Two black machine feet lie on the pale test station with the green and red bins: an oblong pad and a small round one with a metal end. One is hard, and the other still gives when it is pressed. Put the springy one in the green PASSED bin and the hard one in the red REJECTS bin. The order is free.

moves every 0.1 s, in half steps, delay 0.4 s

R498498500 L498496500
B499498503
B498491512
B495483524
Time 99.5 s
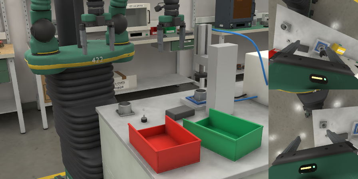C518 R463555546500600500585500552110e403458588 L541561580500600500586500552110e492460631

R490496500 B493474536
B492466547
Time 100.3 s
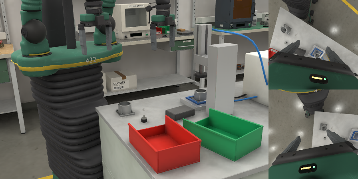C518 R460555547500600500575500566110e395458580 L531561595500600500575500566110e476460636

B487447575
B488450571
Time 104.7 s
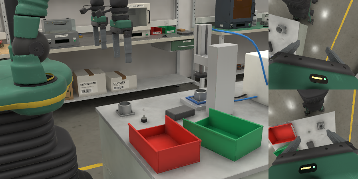C518 R489563535502600501459500591110e435460485 L456561617500600500461500592110e399460575

R582564503504496491500
R582562503504496491500
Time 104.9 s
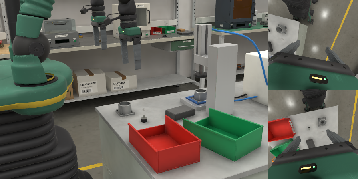C518 R497569536504600501458500591110e442462489 L456561617500600500461500592110e399460575

R582562503504496491500
R582562503504496491500
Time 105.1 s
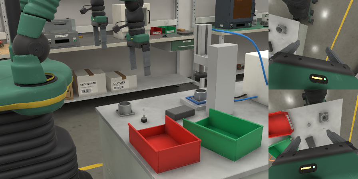C518 R506576536506600503456500590110e448465492 L456561617500600500461500592110e399460575

R582564503504496491500
R580566504507496493500
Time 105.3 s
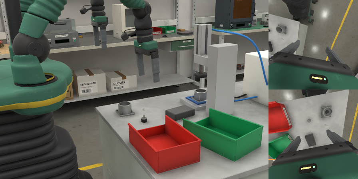C518 R515583537508600504455500589110e455469495 L456561617500600500461500592110e399460575

R574568503507496493500
R568568502504496491500
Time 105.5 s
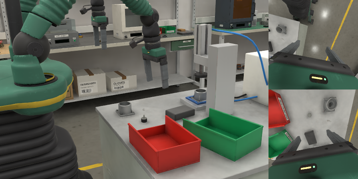C518 R523590538511599505453500588110e462474497 L456561617500600500461500592110e399460575

R552556504504496491500
R535540501
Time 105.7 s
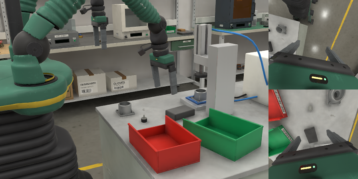C518 R532597538513599507452500588110e469481499 L456561617500600500461500592110e399460575

R516518501503498495500
R504504499
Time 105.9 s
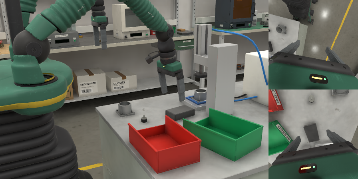C518 R539605539514599509450500587110e475488500 L456561617500600500461500592110e399460575

hold
hold
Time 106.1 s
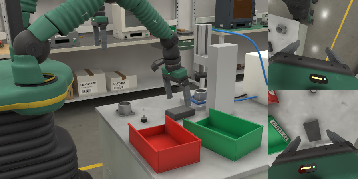C518 R544611539516598510449500586110e480494501 L457561617500600500461500592110e398460575

hold
hold
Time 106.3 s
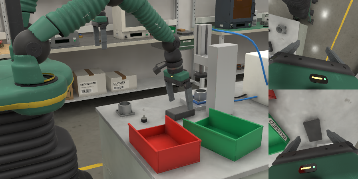C518 R546613539517598511449500586110e481496501 L456561617500600500461500592110e398460575

hold
R498494498
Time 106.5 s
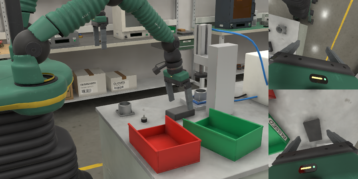C518 R546612539517598511449500586110e481496500 L456561617500600500461500592110e398460575

hold
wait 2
R498524500
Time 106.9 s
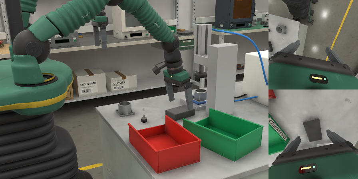C518 R546612539518598511449500586110e481496500 L456561617500600500461500592110e399460575

R496548503
R496556501
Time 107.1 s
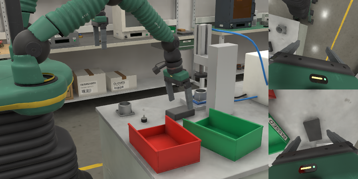C518 R546612539518598511449500586110e481496500 L456561617500600500461500592110e399460575

R498544498500500498500
R498524498
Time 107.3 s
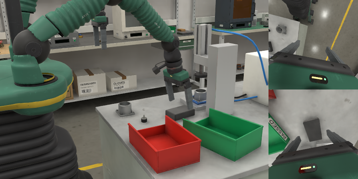C518 R546612539518598511449500586110e481496500 L456561617500600500461500592110e399460575

R498506498
hold
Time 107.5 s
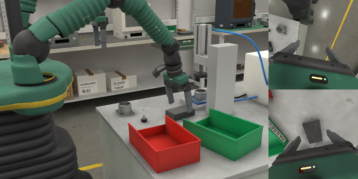C518 R545617540517598511449500586110e483499501 L456561617500600500461500592110e399460575

hold
hold
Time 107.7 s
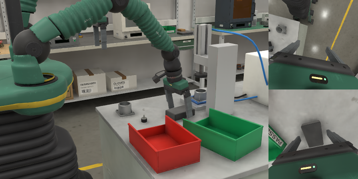C518 R546622540518598511449500586110e484502502 L456561617500600500461500592110e399460575

R500496500500500500460
R500496500500500500460
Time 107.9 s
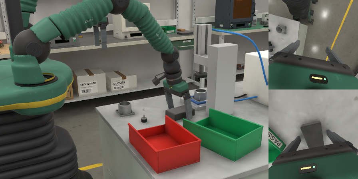C518 R545624540518598510449500586110e484503503 L456561617500600500461500592110e398460575

R498498498500500500460
R498498498500500500461
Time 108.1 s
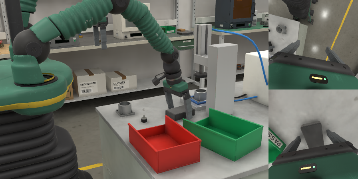C518 R545624540518598510449500586110e484503503 L456561617500600500461500592110e398460575

hold
hold
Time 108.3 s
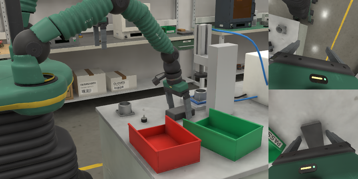C518 R546624540518598510449500586096e484503503 L456561617500600500461500592110e399460575

hold
hold
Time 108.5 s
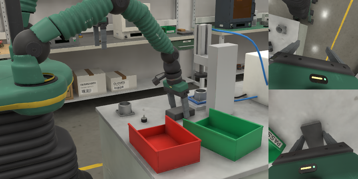C518 R546624540518598510449500586067e484503503 L456561617500600500461500592110e399460575

hold
hold
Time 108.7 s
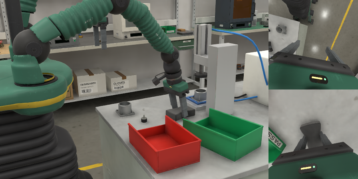C518 R546624540518598510449500586052e484503503 L456561617500600500461500592110e399460575

R498472498
R500444498
R501418494
R501404487500498500500
R508400472500496500500
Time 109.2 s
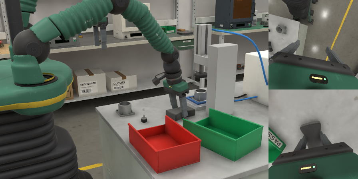C518 R546624540518598510449500586051e484503503 L456561617500600500461500592110e399460575

R519410453500494500500
R529434431
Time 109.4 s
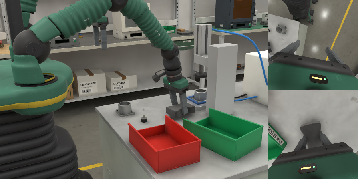C518 R546618540518598510449500586051e483500502 L457561617500600500461500592110e399460575

R537460411500496502500
R539482402500496502500
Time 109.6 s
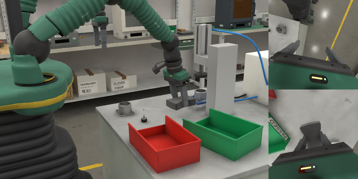C518 R546609539518598511448500586051e480494500 L456561617500600500461500592110e399460575

R541494400500496500500
R541498400500496500500
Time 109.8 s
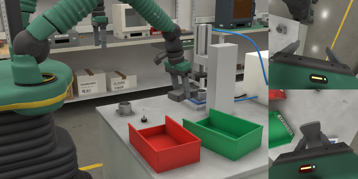C518 R548600535518598511447501585051e478489496 L456561617500600500461500592110e399460575

R541498400500496500500
R541498402500496500500
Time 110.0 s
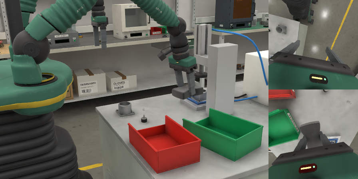C518 R552595526518598511446500584051e479487490 L456561617500600500461500592110e399460575

R539502402
R539508404500498498500
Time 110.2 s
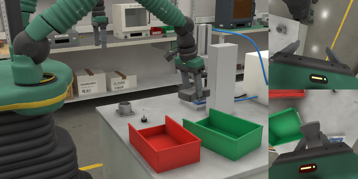C518 R556595516518598512444500583051e481488484 L456561617500600500461500592110e399460575

R536516409500496498500
R526522429500496500500
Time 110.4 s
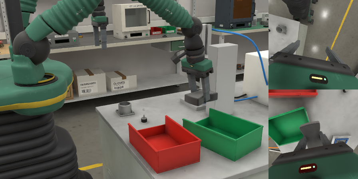C518 R561595506517598512443500582051e483490478 L456561617500600500461500592110e399460575

R517522454
R508514478
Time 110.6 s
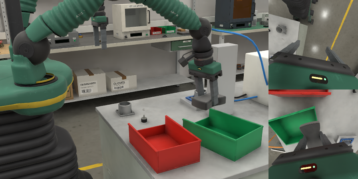C518 R565595495517598512442500581051e485492473 L456561617500600500461500592110e399460575

hold
hold
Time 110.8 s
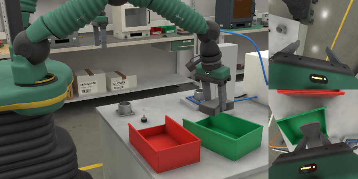C518 R569597486517598513441500581051e487496468 L456561617500600500461500592110e399460575

hold
hold
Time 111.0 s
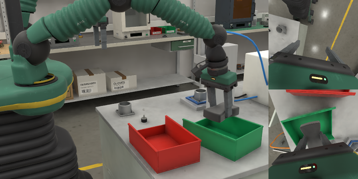C518 R572600480516598513440499580051e489500466 L457561616500600500461500592110e399460575

hold
hold
